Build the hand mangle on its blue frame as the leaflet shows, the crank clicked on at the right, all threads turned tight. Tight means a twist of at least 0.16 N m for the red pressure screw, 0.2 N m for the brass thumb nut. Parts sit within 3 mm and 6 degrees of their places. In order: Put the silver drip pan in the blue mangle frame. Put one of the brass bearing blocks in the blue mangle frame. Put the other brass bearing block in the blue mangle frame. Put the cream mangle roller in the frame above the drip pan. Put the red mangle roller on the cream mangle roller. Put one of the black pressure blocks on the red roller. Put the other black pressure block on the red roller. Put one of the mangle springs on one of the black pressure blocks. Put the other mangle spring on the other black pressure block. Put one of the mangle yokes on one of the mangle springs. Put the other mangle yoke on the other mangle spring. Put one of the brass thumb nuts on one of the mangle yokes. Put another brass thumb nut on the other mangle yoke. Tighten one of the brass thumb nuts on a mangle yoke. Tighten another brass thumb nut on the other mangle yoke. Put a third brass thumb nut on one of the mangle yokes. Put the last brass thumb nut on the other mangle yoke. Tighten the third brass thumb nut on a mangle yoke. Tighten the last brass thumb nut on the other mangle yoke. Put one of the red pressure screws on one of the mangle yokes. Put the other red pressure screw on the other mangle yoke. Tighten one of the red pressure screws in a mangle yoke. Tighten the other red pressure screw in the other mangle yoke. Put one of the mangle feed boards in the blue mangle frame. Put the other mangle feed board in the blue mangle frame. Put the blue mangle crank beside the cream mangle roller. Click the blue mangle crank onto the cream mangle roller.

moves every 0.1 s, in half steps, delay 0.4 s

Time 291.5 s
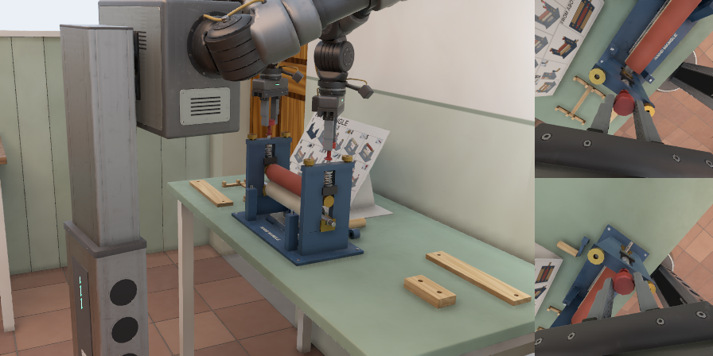C515 R540575594501600500455500411030e571474551 L504575665500600500423500436030e467475704

R501504497501606502500 L502504499500612500500e502492493
R499504498500606500500 L502504499500610500500
R499504498500600500510 L501504497500604500510
R499504498501564502509e498498501 L500504500500566500500
R499504498501528502500 L500502500500528500500
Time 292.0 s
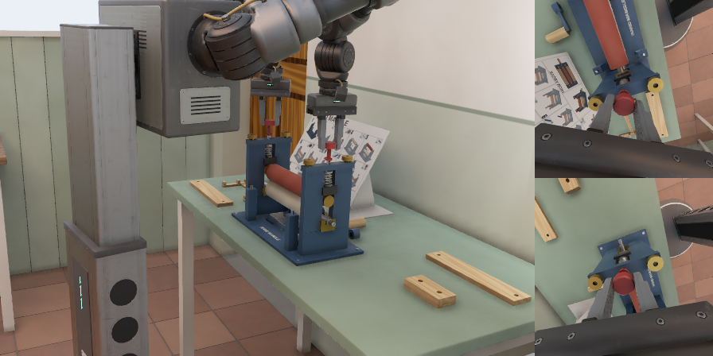C515 R540575594501600500400501495030e571474551 L504575665500600500408500540030e467473703

hold
hold
hold
hold
R500498500
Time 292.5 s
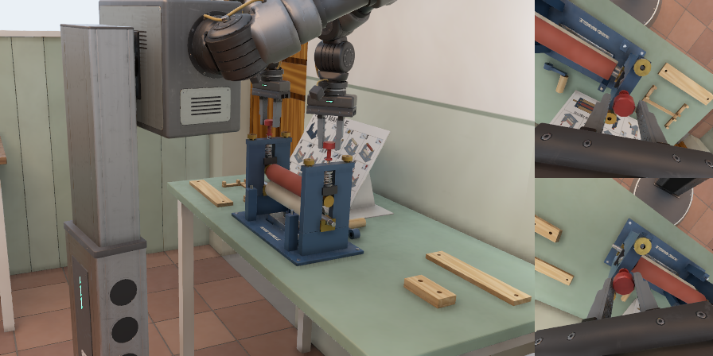C515 R540575594501600500406501533030e570473551 L504575665500600500431500572040e467472703

hold
hold
hold
R500500500500452500500 L500500500500454500500
R500500500499406498500 L500500500500408500500e499504504
